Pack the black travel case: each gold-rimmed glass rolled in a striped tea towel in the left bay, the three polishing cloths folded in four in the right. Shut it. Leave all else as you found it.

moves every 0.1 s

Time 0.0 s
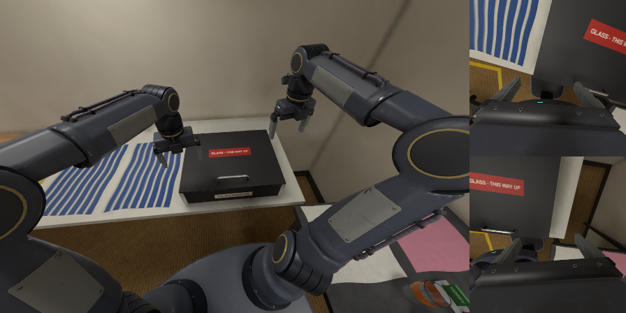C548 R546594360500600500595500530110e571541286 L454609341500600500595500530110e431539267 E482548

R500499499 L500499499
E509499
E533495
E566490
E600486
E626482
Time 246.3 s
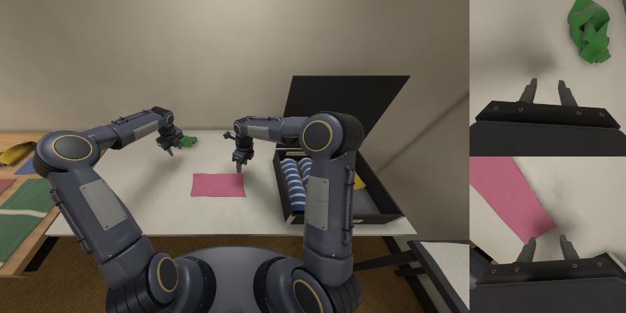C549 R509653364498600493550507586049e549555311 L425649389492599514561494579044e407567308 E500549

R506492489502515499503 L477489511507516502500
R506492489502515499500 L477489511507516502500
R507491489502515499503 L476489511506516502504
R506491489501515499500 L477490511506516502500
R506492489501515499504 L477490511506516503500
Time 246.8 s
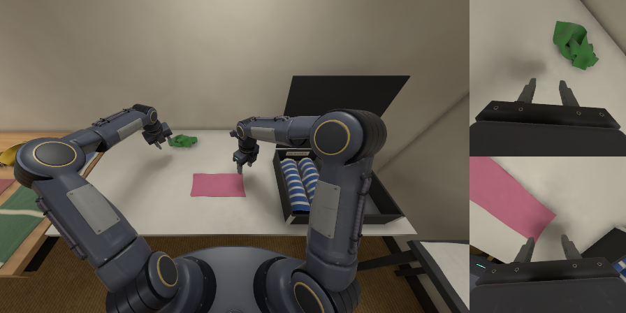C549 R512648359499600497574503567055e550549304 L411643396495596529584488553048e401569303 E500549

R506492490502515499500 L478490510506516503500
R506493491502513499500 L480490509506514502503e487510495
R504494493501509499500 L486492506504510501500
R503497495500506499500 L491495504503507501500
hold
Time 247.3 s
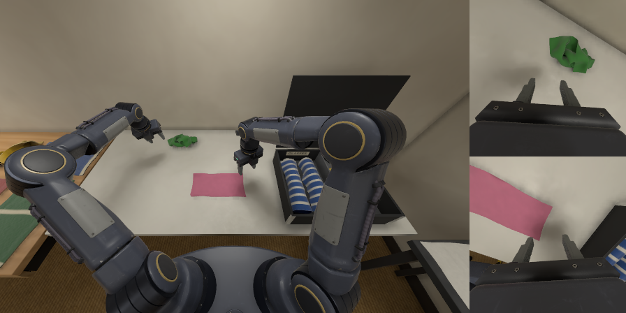C549 R514645355500600500587500550059e550546298 L402639400500593537594487532051e396572301 E500549

hold
R501499499 L501499499
hold
R498501499500501500500
R493504499501503500500
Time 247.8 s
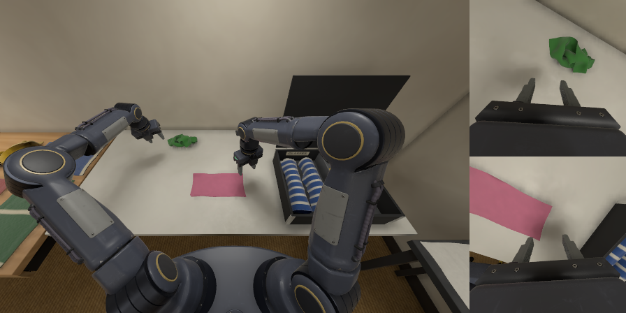C549 R513645355500600500587500549059e550546299 L401639400500593538594487531051e395572301 E500549

R485509499501506500500
R475514498500510501500
R468518499500514501500
R464521498500515500500
R462522498500516500500
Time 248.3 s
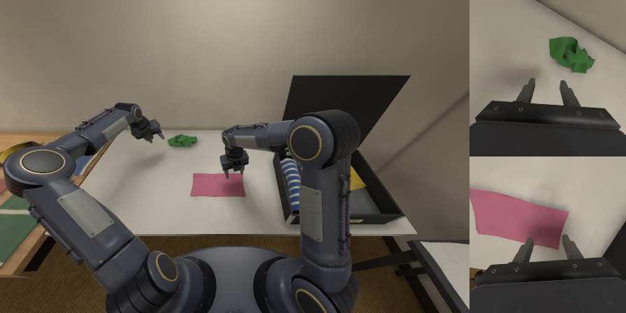C549 R500653355500600500595500531059e539550303 L401639400500593538594487532051e395572301 E500549

R462522498500516500500
R464521499501515500500
R468521499501514501500
R476519499500511501500
R485515499500506501500
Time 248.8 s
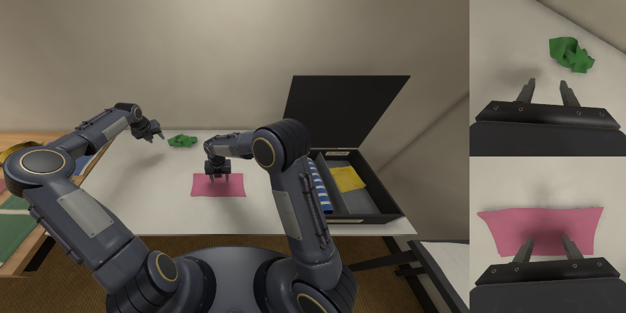C549 R482665355500600500600500506059e523558307 L401640400500593538594487532051e396572301 E500549

R493514499500503500500
R498512499
R500511499
R501511499
R501509499
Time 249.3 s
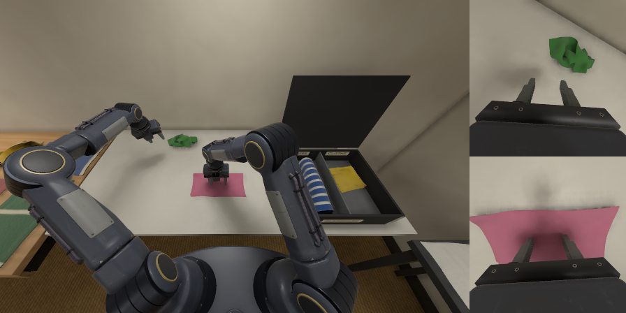C549 R480672355500600500600500503059e519562310 L401639400500593538594487532051e396572301 E500549

R501505499
R501502499
hold
hold
R501501499500500500493
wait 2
R501501499500500500504
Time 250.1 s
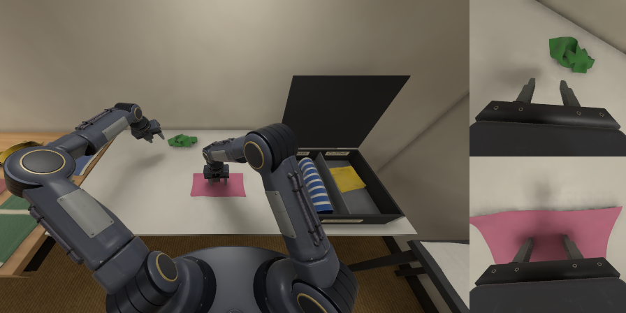C549 R480673355500600500600500503059e519563310 L401639401500593538594487532051e396572301 E500549

hold
hold
R501501499500500500495
hold
hold
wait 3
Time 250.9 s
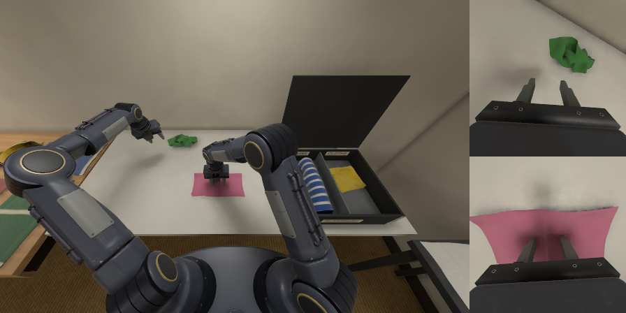C549 R480673355500600500600500503048e519563310 L401639401500593538594487532051e396572301 E500549

R502501499500500500494
hold
hold
hold
R501501498500500500495
hold
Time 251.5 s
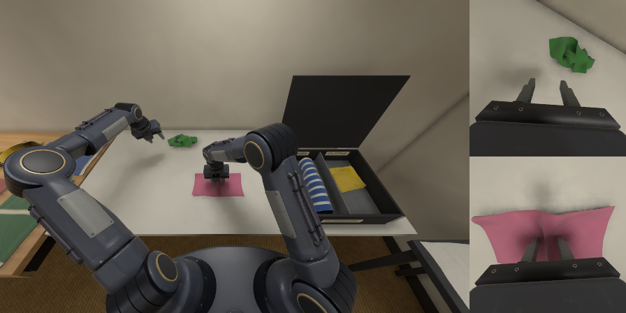C549 R480673355500600500600500503037e519563310 L401639401500593538594487532051e396572301 E500549

R501501499
hold
R501501499500500500494
hold
hold
hold
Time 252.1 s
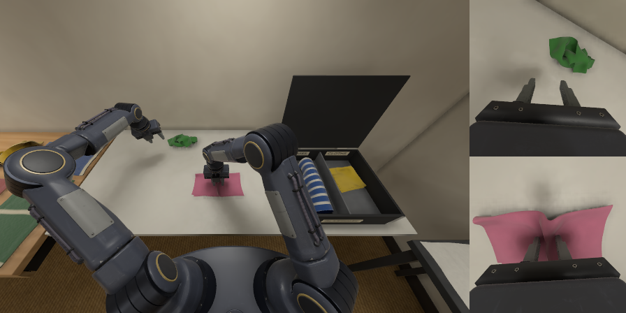C549 R480673355500600500600500503031e519563310 L401639401500593538594487532051e396572301 E500549

R501501499500500500494
hold
hold
hold
R501501499500500500494
hold
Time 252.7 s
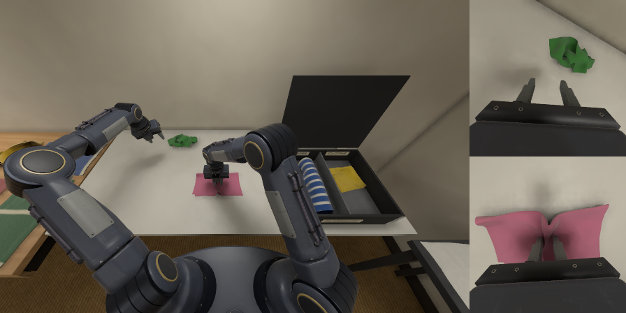C549 R480673355500600500600500503020e519563310 L401639401500593538594487532051e396572301 E500549

hold
hold
R501501499500500500495
hold
hold
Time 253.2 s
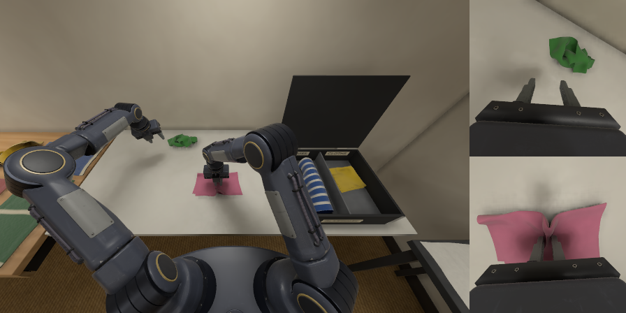C549 R480673355500600500600500503016e519563310 L401639401500593538594487532051e396572301 E500549

hold
R501501498500500500494
hold
hold
R501501499
R501501499500500500497
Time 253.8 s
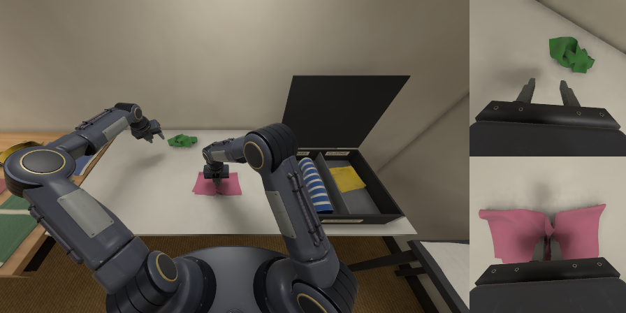C549 R480673355500600500600500503010e519563310 L401639400500593538594487532051e396572301 E500549

hold
R501501499500500500503
hold
R501501499500500500495
hold
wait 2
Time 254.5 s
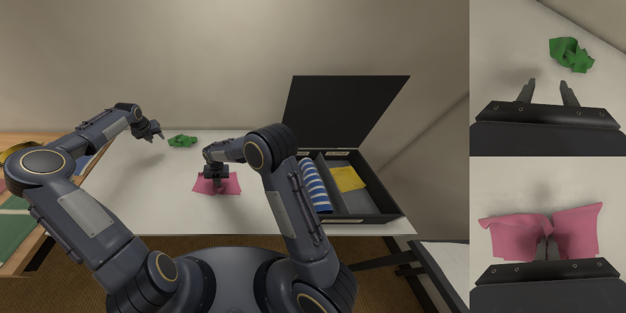C549 R480673355500600500600500502003e519563310 L401639401500593538594487532051e396572301 E500549

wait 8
R501501499500500500510
R501501499500500500509
hold
hold
hold
hold
R501501499500499500508
hold
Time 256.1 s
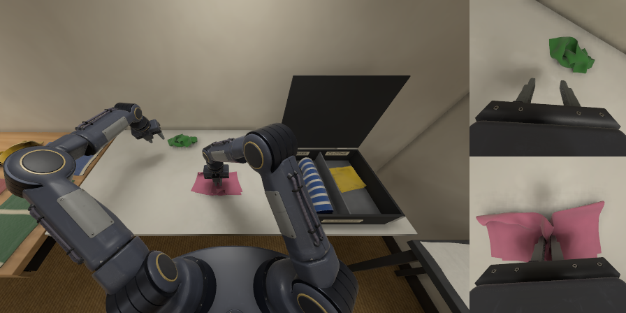C549 R480673355500600500600500503012e519563310 L401639401500593538594487532051e396572301 E500549

R501501499500500500500
hold
hold
hold
R501501498500500500509
hold
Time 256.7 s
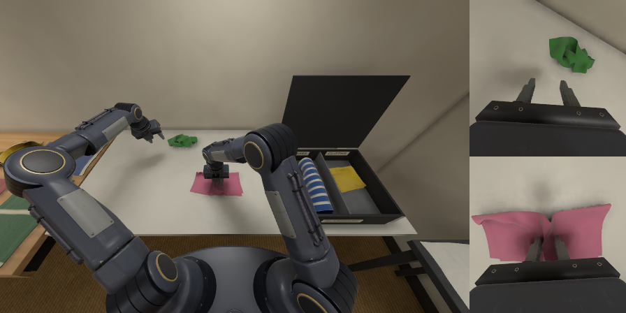C549 R480673355500600500600500503029e519563310 L401639401500593538594487532051e396572301 E500549

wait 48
R501501499500500500508
hold
hold
hold
hold
hold
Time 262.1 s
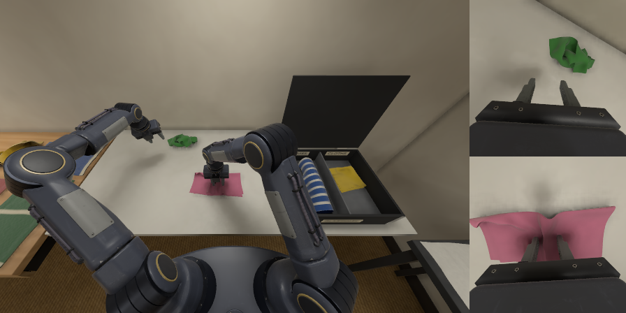C549 R480673355500600500600500503036e519563310 L401639401500593538594487532051e396572301 E500549

R501501499500500500508
hold
hold
hold
R502501499500500500508
hold
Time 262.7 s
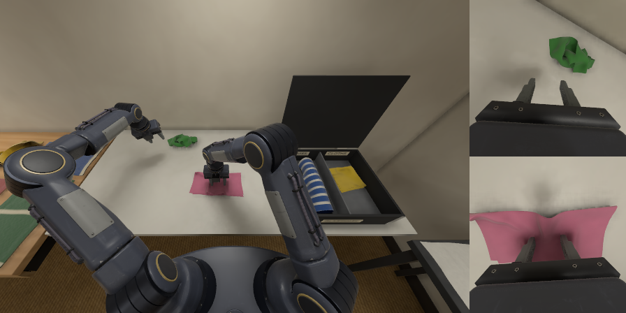C549 R480673355500600500600500502052e519563310 L401639401500593538594487532051e396572301 E500549

hold
hold
R501501499500500500509
hold
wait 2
R501501498500500500508
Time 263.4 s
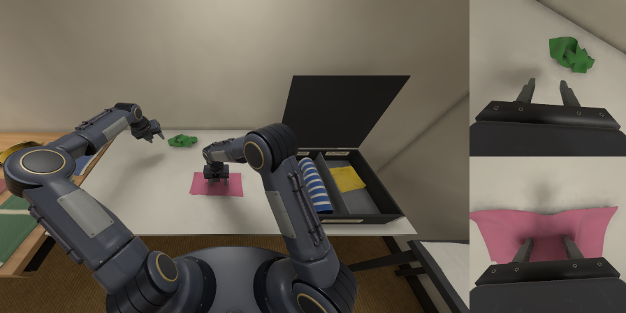C549 R480673355500600500600500502060e519563310 L401639401500593538594487532051e396572301 E500549

hold
hold
R502501499
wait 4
R501499499
R501496499
R501493501
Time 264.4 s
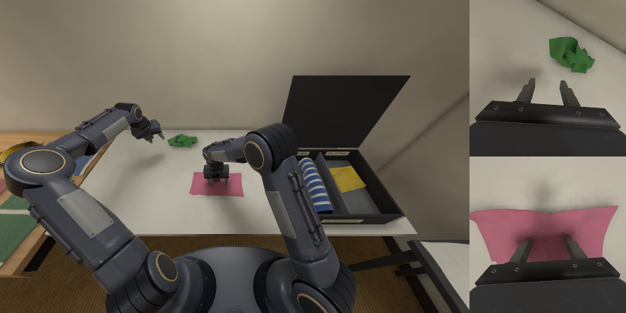C549 R480673355500600500600500502068e519562310 L401640400500593537594487532051e396572301 E500549

R500492505500501500500
R499494510500503500500
R499497514500504500497
R499500515500504500500
R500502513500503500500
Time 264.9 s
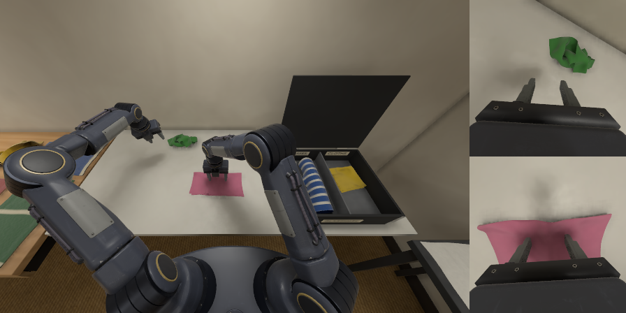C549 R479670360500600500600500498068e518565311 L401639400500593538594487532051e396572301 E500549

R500504507
R501505502500501500497
R501505500
R501503500
hold
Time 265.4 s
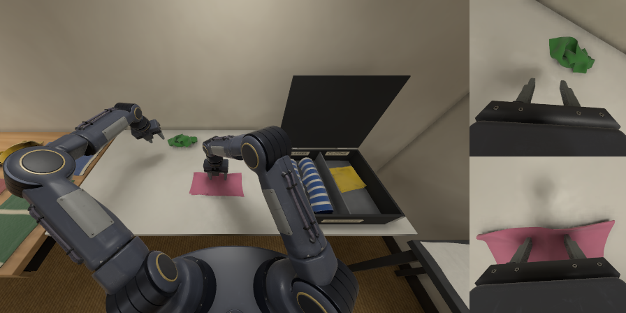C549 R479673363500600500600500496065e518567313 L401639400500593538594487532051e396572301 E500549

hold
R501500499501500500493
hold
hold
hold
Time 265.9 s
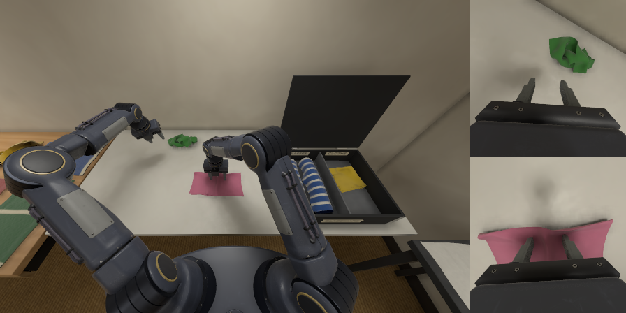C549 R479673363500600500600500496058e518567313 L401639400500593538594487532051e396572301 E500549

R501500499500500500495
hold
hold
hold
R501500499500500500495
hold
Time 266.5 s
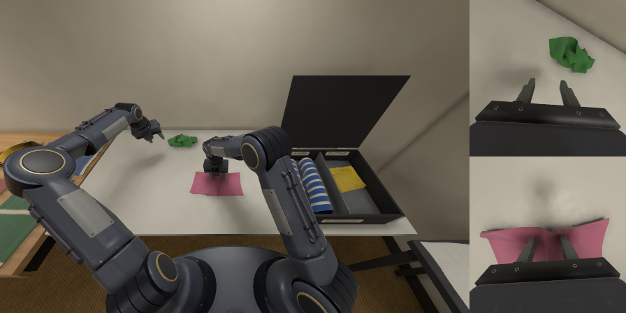C549 R479673363500600500600500496049e518567313 L401639400500593538594487532051e396572301 E500549

hold
hold
R501500499500500500494
hold
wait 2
R501500499500500500494
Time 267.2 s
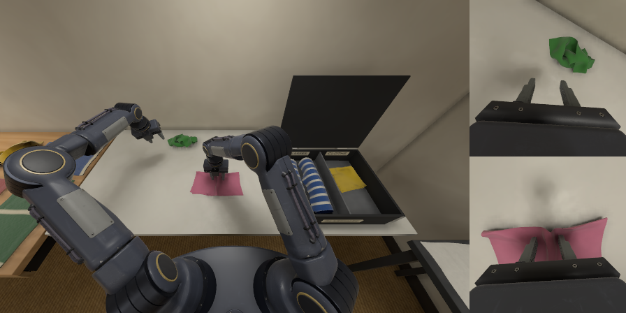C549 R479673363500600500600500496043e518567313 L401639400500593538594487532051e396572301 E500549

hold
hold
hold
R501500499500500500495
hold
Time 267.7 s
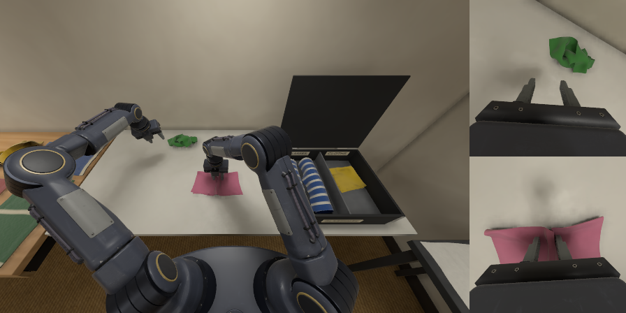C549 R479673363500600500600500496032e518567313 L401639400500593538594487532051e396572301 E500549

hold
hold
R501500499500500500494
hold
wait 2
R501500499500500500494
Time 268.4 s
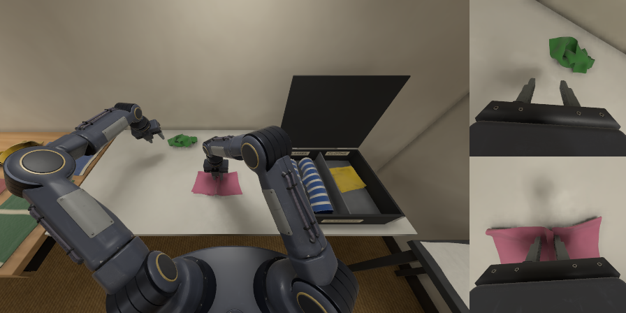C549 R479673363500600500600500496026e518567313 L401639400500593538594487532051e396572301 E500549

hold
hold
hold
R501500499500500500495
hold
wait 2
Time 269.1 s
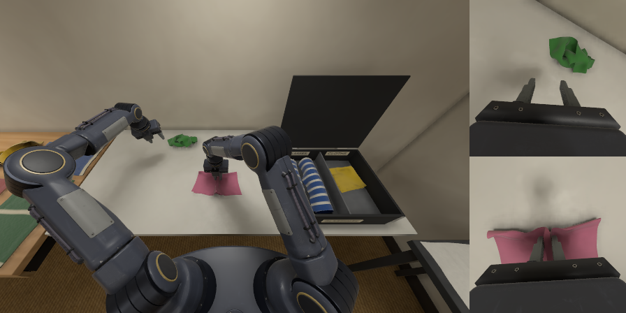C549 R479673363500600500600500496016e518567313 L401639400500593538594487532051e396572301 E500549

R500500499500500500494
hold
hold
hold
R501500499500500501497
hold
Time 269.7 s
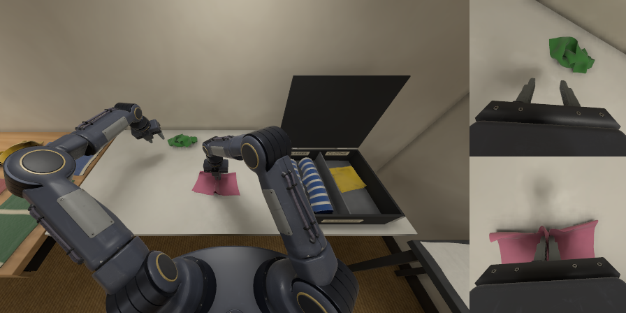C549 R479673363500600500600500496004e518567313 L401639400500593538594487532051e396572301 E500549

R501500499500500500504
hold
R501500499500500500495
hold
hold
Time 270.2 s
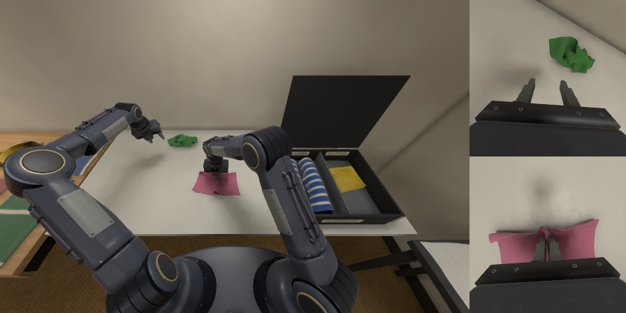C549 R479673363500600500600500496005e518567313 L401639400500593538594487532051e396572301 E500549

hold
hold
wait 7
R501496499
R501491499
R500485499
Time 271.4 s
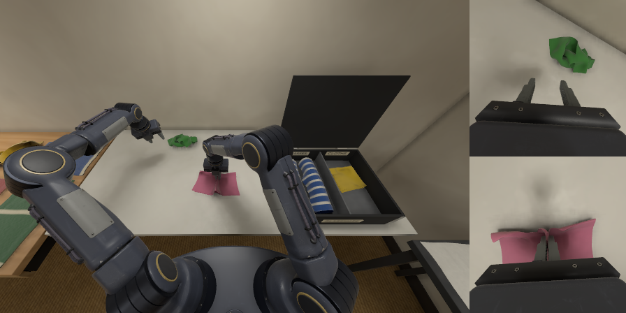C549 R479671362500600500600500496003e518566313 L401639400500593537594487532051e396572301 E500549

R500480499
R500475499
R501472499
R501469498
R501464497
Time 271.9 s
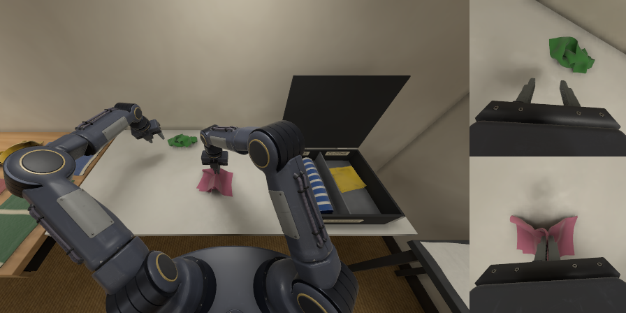C549 R479656362500600500600500496003e521560309 L401639400500593537594487532051e396572301 E500549

R501463496
R501462495
R501462496
R501463496
R501470497
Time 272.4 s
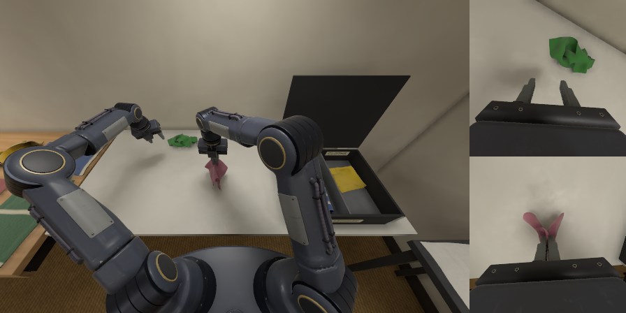C549 R479637360500600500600500496003e525553303 L401639400500593537594487532051e396572301 E500549

R501479497
R501489498
hold
hold
hold
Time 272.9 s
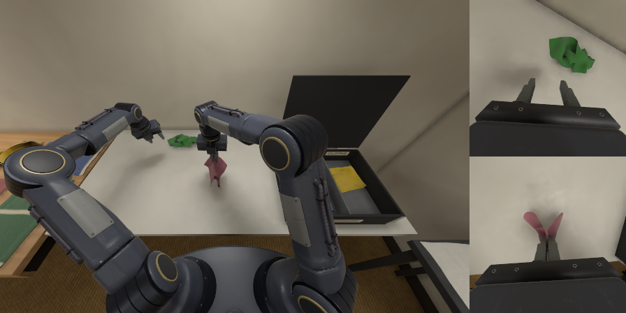C549 R479633360500600500600500496003e526552301 L401639400500593537594487532051e396572301 E500549

hold
R501499499
hold
hold
hold
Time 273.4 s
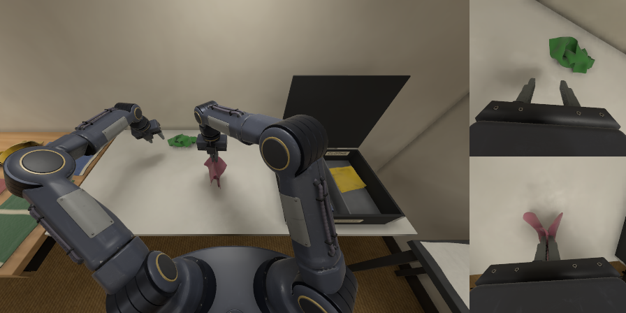C549 R479633360500600500600500496003e526552301 L401639400500593537594487532051e396572301 E500549

hold
hold
R502499499
R508497498500501500500
R516494498500502500500
R527489497500504500500
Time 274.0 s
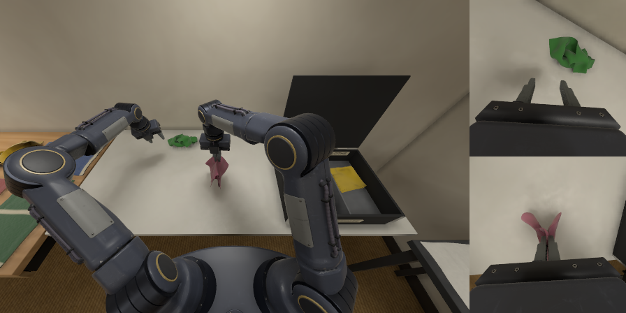C549 R482632360500600500600500494003e528551300 L401640400500593537594487532051e396572301 E500549

R537485495500506500500
R543482494500507500500
R546482494500508500500
R548482495500508500500
R547482495500508500500
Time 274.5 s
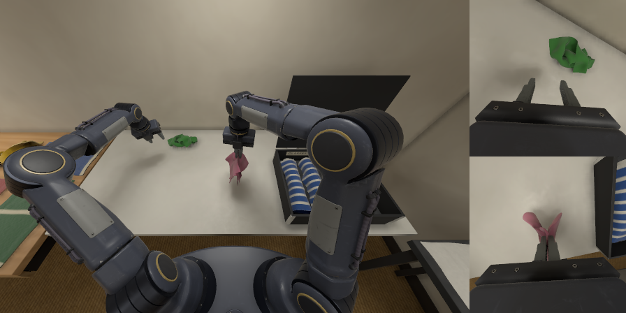C549 R504624358500600500598500481003e542543292 L401639400500593537594487532051e396572301 E500549

R547484495500510500500
R548488496501512500500
R550493497501513501500
R551496498502515501500
R550498499502516501500
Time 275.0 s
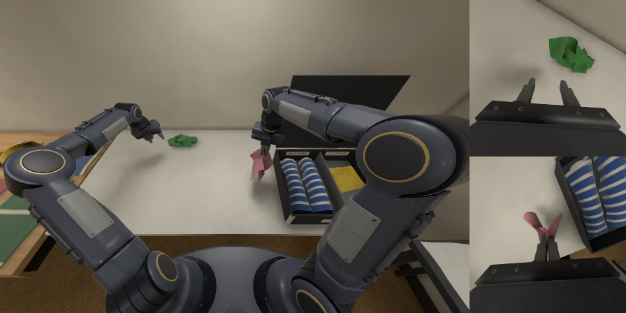C549 R532618356499600503590502457003e556538284 L401639401500593537594487532051e395572301 E500549

R551498499502517501500
R550499499502517501500
R551499499502517501500
R550499500502517501500
R550499500502517501500
